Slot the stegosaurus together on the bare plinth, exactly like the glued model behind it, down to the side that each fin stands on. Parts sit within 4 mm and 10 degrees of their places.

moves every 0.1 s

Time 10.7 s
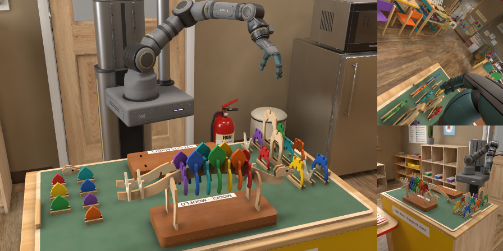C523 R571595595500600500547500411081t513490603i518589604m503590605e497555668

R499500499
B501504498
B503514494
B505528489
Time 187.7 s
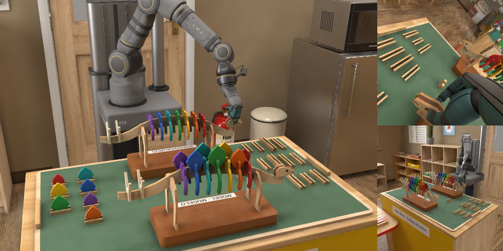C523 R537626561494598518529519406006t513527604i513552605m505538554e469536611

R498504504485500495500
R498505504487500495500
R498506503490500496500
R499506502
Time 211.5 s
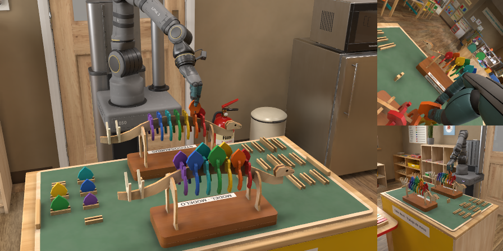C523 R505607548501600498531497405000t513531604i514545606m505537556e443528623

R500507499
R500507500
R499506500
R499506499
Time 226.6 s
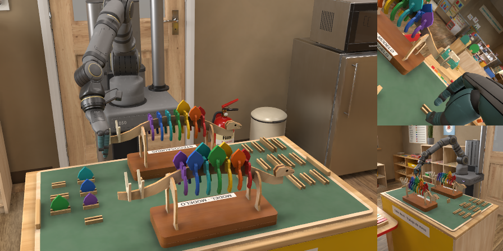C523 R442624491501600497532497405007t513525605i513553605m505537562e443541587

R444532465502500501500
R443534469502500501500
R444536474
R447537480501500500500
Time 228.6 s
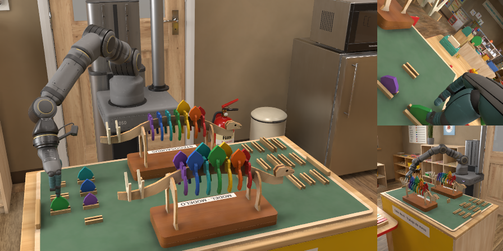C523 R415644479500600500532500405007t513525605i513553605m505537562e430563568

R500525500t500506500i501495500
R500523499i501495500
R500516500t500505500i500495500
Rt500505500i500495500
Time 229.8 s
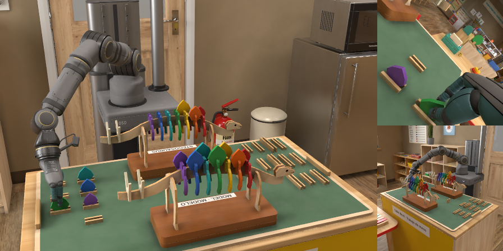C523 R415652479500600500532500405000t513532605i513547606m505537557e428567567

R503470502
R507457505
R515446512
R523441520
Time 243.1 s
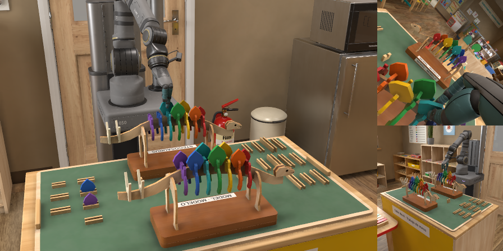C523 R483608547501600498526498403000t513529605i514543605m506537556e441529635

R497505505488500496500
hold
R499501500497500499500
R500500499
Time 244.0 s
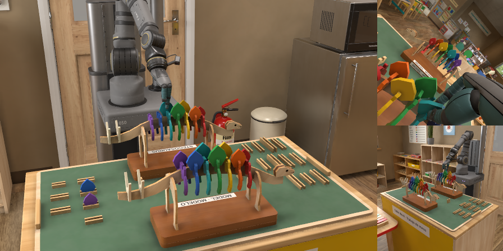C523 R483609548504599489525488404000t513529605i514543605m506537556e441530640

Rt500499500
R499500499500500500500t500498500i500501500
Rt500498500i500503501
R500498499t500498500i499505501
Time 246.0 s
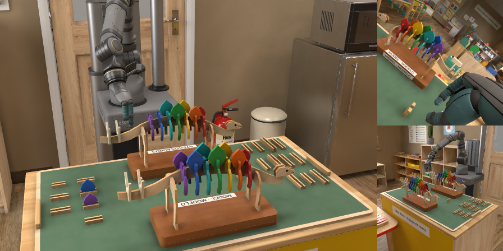C523 R457611513512599499529496404008t512525605i513554605m506537562e444530607

R448534466503497495500
R447538472503497495500
R448543479503498496500
R451547486503498496500
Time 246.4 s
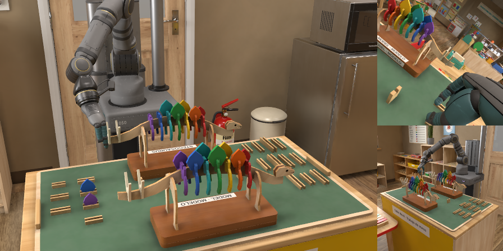C523 R441622503517598504532498405008t512525605i513554605m506537562e442538590

R459552492
R467554497502499498500
R479548500
R488539501
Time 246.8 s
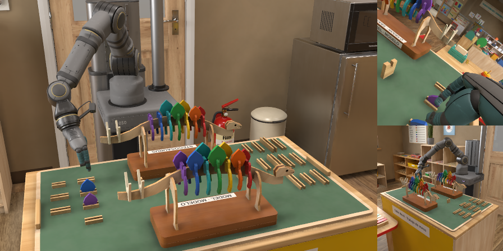C523 R429639501520598507533500406008t512525605i513554605m506537562e436548579

R495524501
hold
hold
hold
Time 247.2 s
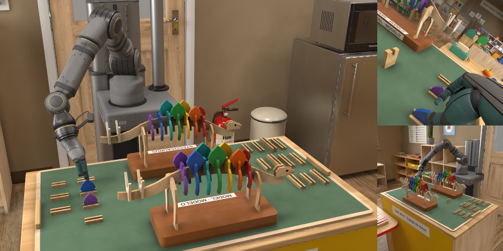C523 R428645501520598507533500406008t512525605i513554605m506537562e434550576

hold
hold
hold
hold
R501499500
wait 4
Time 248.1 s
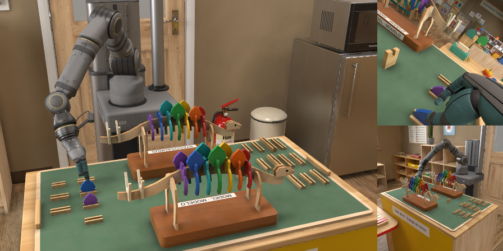C523 R428645502520598507533500406008t512525605i513554605m506537562e435550576

R499508500
R499516500t500503500i500498500
R499521501t500506500i500496500
R500520501
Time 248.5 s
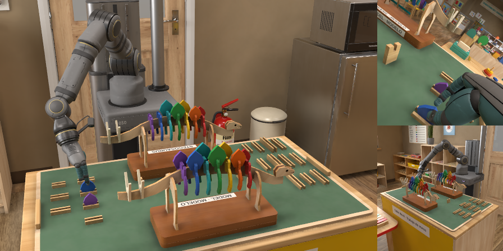C523 R428649502520598507533500406003t513529605i513551605m506537562e434552575

R500514500t500506500i500496500
Rt500505500i500496501
Rt500505500i500496500
Rt500502499i501496499
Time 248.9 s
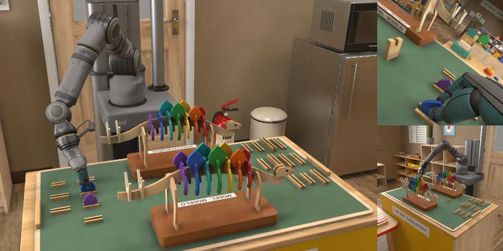C523 R428652502520598507533500406000t513533605i513548606m506537562e433554574

Rt500505498i501494498m500500499
Rt500507497m500500497
R500496500i501494498
R500490500m500500497
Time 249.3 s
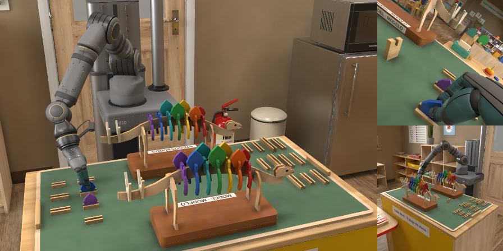C523 R428652502520598507533500406000t513533604i513548606m506537559e433554574

R501478501i501493498m500500497
R502466502
R506455505
R511445508
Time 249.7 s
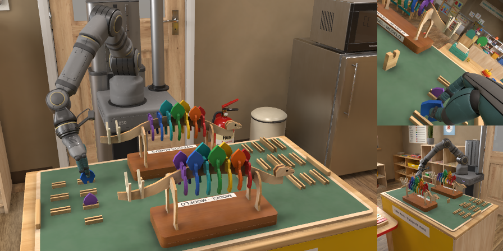C523 R429641502520598507533500406000t512533604i513548606m506537557e435549578

R519441514
R525440518500501499500
R531444523
R536448526
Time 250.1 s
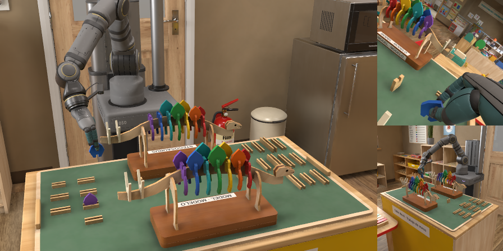C523 R437623508520598506532499405000t512533604i513548606m506537557e439538590

R540453529t502506499m500500499
R544457532
R546462534
R549467535
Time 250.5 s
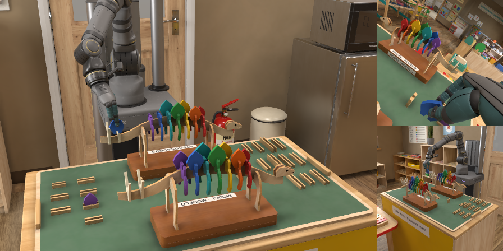C523 R451609519520598506532499405000t513533605i513547606m506537556e441530607

R551472537
R552477537
R552483538
R551490537
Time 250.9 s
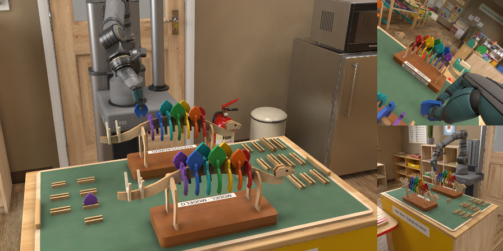C523 R467602531520598506532499405000t513533605i513547606m506537556e439528623

R544497532
R534504524
R521507515
R511506507
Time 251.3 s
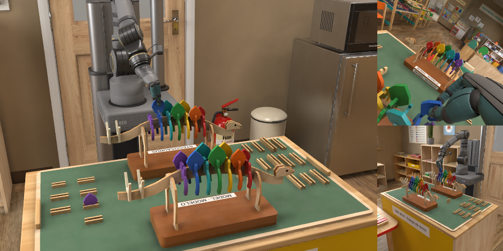C523 R478603539520598506532499405000t513533605i513547606m506537556e437528629

hold
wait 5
R499500499
hold
hold
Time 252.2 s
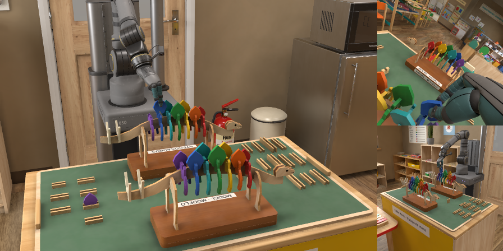C523 R478603539521598507532500405000t513533605i513547606m506537556e437528629

hold
R499503500498502500500
R499505501496503500500
R499507501
R500507500
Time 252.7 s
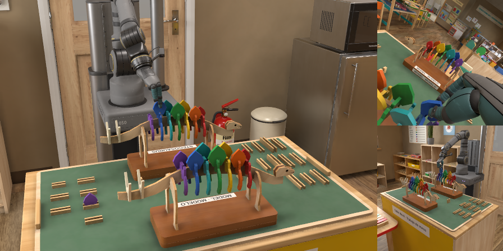C523 R478604539521598504530497405000t513533605i513547606m506537556e437528630

R500507499
R500507499
R500507500
R500507499501500500500
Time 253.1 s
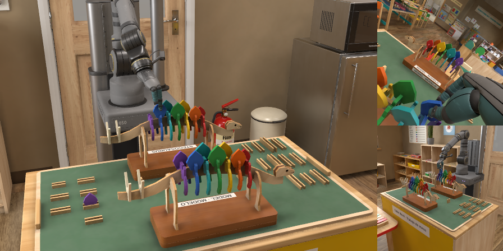C523 R478607539521598503530496405000t513533605i513547606m506537556e437528629

R501507497507500502500
R501507494512500504500
R501505494512500504500
hold
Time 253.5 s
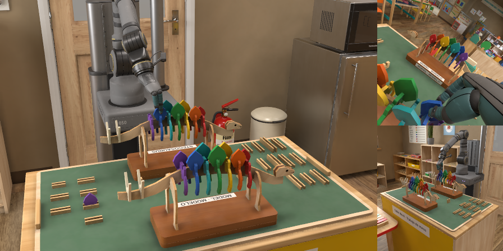C523 R478609539518598511530506405000t513533605i513547606m506537556e440528625

hold
hold
hold
hold
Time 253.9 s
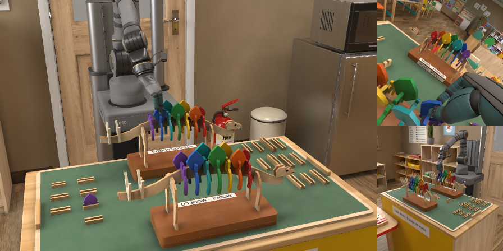C523 R478609539517598514530509405000t513533605i513547606m506537556e440528623

Rt500505498i501495498
Rt500502499i500498499
Rt500499500i500501500
Rt500499500i500501500
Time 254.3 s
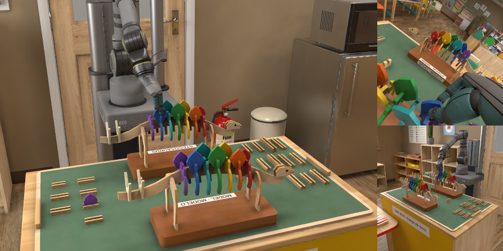C523 R478609539517598514530509405000t513532605i513549606m506537556e440528623

Rt501498500i500502500
R499499499t501497500i500502500
R499493499t500494500i499505500m500500501
R499486499m500499503
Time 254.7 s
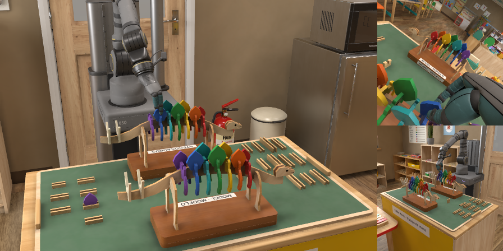C523 R478608538517598514530509405004t513528605i513552606m506537557e440528624

R500479500i500502500
R499475499m500499503
R495477494
R489483487500500501500m499500502
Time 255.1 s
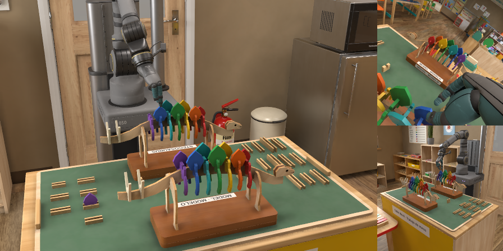C523 R478601538517598514530509405007t513525605i513553606m506536560e439528626

R478493474499500501500
R468503462499500502500m500500502
R460512453497500503500m500501501
R456518449497499504500m500501501
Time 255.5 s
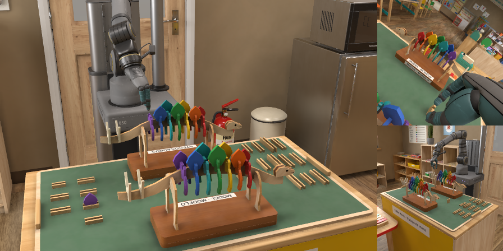C523 R468602526514598513530508405007t513525605i513553606m505536562e441528619

R454523448496499505500
R454527448495499505500
R455531449494499505500
R456534450494499505500
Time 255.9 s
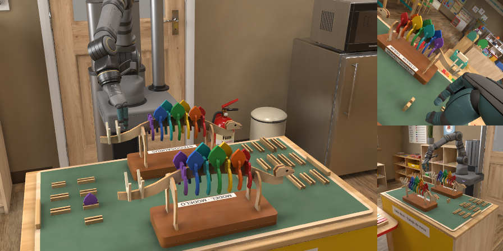C523 R456609512510599509531506405007t513525605i513553606m505537562e443532603

R458538451495499506500
R460541453495499505500
R463546456495499505500
R465550460495499504500
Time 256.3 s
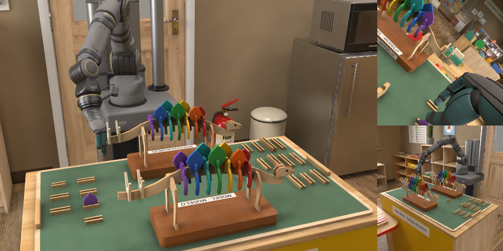C523 R441624494503600504532502405007t513525605i513553606m505537562e440540587

R471555466496499504500
R477557473497500503500
R485552482
R492542490
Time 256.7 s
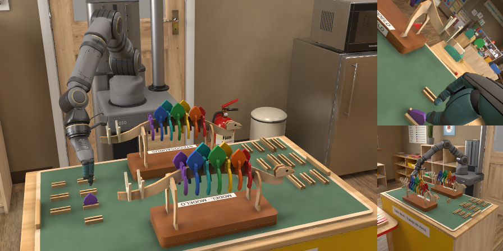C523 R434641486500600501532501405007t513525605i513553606m505537562e435551575

R496526495
R499513498499500500500
hold
hold
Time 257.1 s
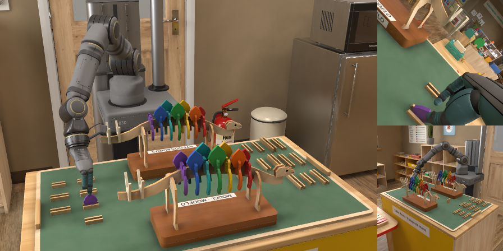C523 R433646485500600500532500405007t513525605i513553606m505537562e433555573

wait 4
R500499501
hold
hold
hold
R501507500
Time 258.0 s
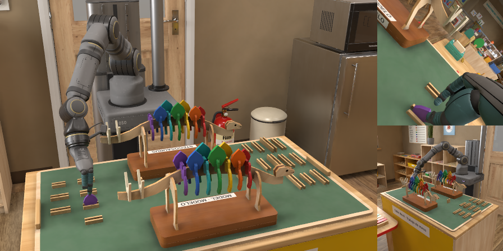C523 R433646485500600500532500405007t513525605i513553606m505537562e433555573

R501514500t500505500i500496500
R501518500t500507500i500493500
R500517500
R499512500t500507499i501493499
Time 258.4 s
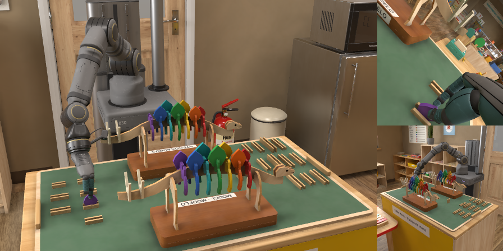C523 R434651485500600500532500405000t513531605i513548606m505537562e432557571

Rt500504499
Rt500506498i501493498m500500499
Rm500500497
hold
Rm500500497
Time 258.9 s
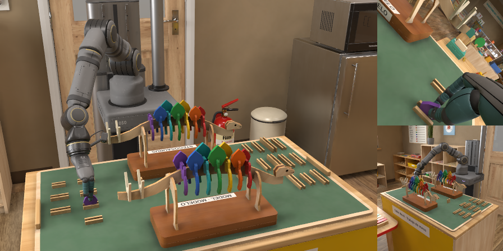C523 R434652485500600500532500405000t513532605i513546606m505537560e431558571

R500497500m500500497
R500491500
R501480502
R503467505
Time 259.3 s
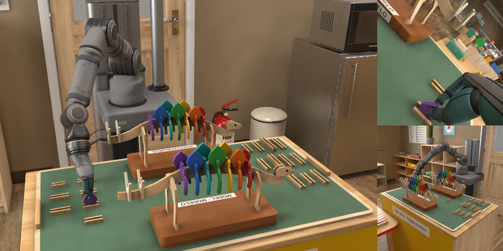C523 R434650485500600500532500405000t513532605i513546606m505537557e432557572

R507455511
R512447519
R518443527
R522444534
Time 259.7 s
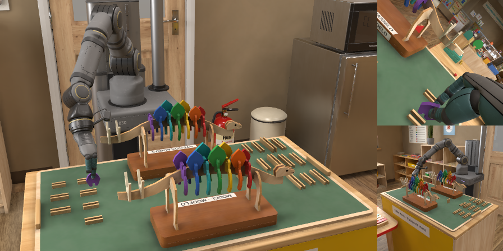C523 R436637489500600500532500405000t513532605i513546606m505537557e436546580

R525448539
R527452543
R529456546501501500500
R531460549
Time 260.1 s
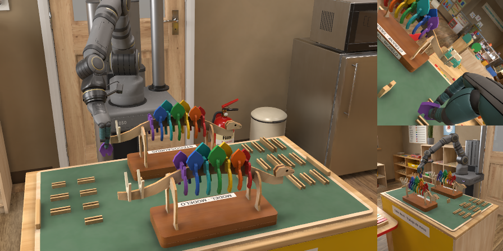C523 R445619503500600499532499405000t513532605i513546606m505537557e441535596

R533464551
R534468553
R535472555
R535476556t501506498m500500499
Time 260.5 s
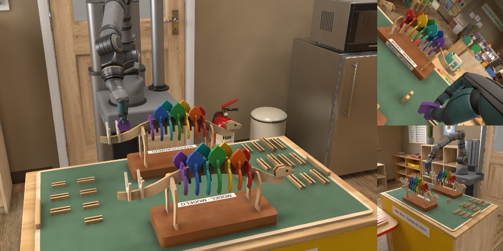C523 R455608520500600499531499405000t513532605i513546606m505537557e441529615

R535481556500500500500
R535487554
R530495546
R523502535
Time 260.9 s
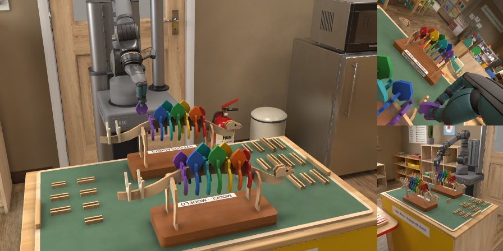C523 R466603537500600499531499405000t513532605i513546606m505537556e438528633

R514506522
R507505511
hold
hold
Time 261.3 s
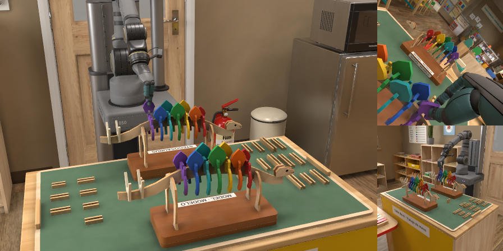C523 R470604543500600499531499405000t513532605i513546606m505537556e437529637

hold
hold
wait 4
R500503499498503499500
R500506499496504498500
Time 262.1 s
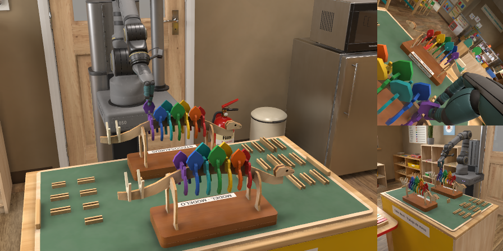C523 R470605543501600499530498405000t513532605i513546606m505537556e437529637

R500507499496504498500
R500507500
R500507499
R500507499
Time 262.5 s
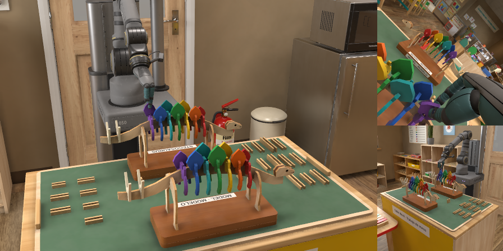C523 R470607543502600495527495404000t513532605i513546606m505537556e438529638

R499507499
R499507500499500500500
R499507502493500498500
R499506504489500497500
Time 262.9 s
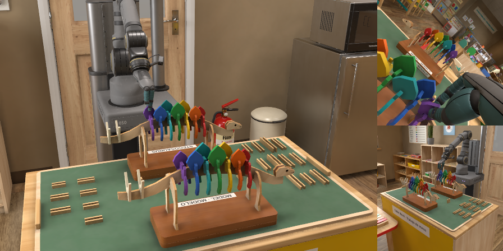C523 R470609543503600492527492404000t513532605i513546606m505537556e438529637

R499504504489500497500
R499502502t502506498
hold
hold
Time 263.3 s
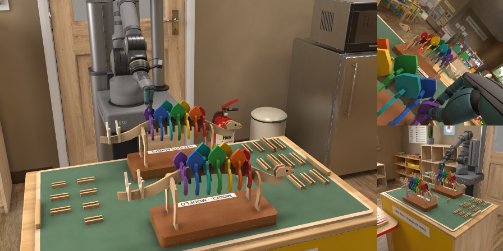C523 R470610544505599484527483405000t513532605i513546606m505537556e437530640

hold
hold
R499500499500500499500t500503499i500497499
Rt499500500i500499500
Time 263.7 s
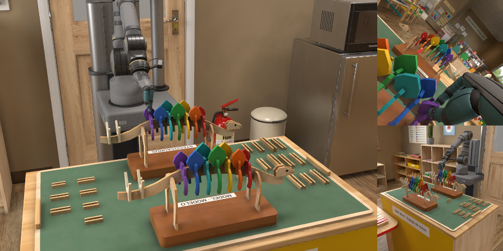C523 R470610544505599484527483405000t513532605i513546606m505537556e437530640

Rt500499500i500501500
Rt500498500i500502500
Rt501498500
R500499499t501497500i500503500
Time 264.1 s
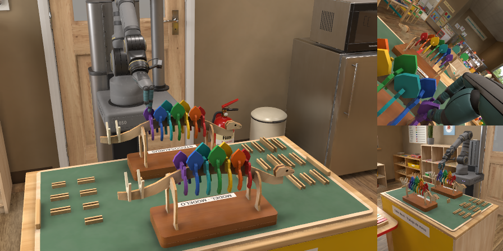C523 R470610544506599484527483405001t513529605i513549606m505537556e437530640

R500493499t500496500i499506500m500500502
R500486499t499500500i499502500
R500479499t499495500i499505500
R500475499t500490500i500509499m500500502
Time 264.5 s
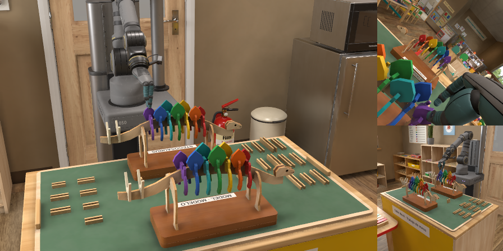C523 R470606544506599484527483405007t513525605i513553606m505537558e436530642

R499468500t500485500i500515499
R499462502t500483500i500517500m500500502
R497459506t500482500i500518500m500500502
R496459510t500485500i500515500m500500503
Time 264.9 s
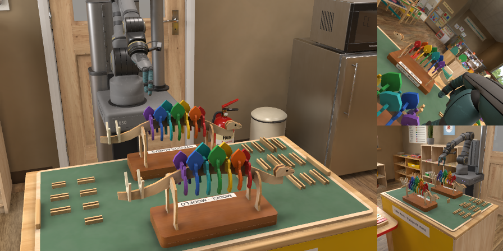C523 R469594545506599484527483405038t513505605i513575606m505537561e435532648

R495464513
R495471514t500495499
R496482511
hold
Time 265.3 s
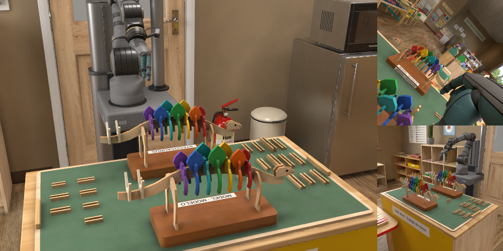C523 R468585549506599484527483405048t513498604i513581606m505537562e433535655

hold
hold
hold
hold
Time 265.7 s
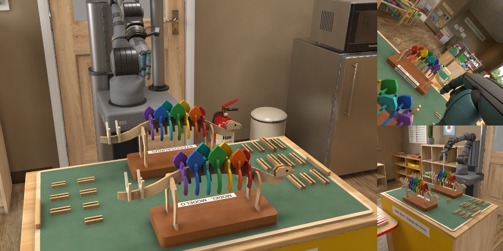C523 R468585550506599484527483405049t513498604i513581606m505537562e433536656

hold
hold
hold
hold
